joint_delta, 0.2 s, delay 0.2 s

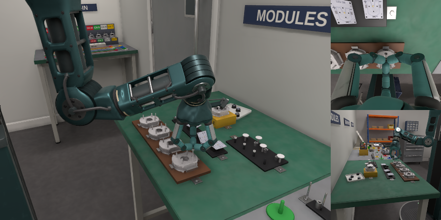R joints 39 -4 115 42 -106 105, 333 -116 53, 0 0 -100, -65 -76 0, 5, tips 0 -10 137, 10 6 136, -9 5 136. Torso joints 749. Base. Camera -45 -535 429, 52 75 -42, 82 -58 -2

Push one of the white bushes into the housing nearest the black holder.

R500500501500499501495t500506499i495497499m506497499 B500500500
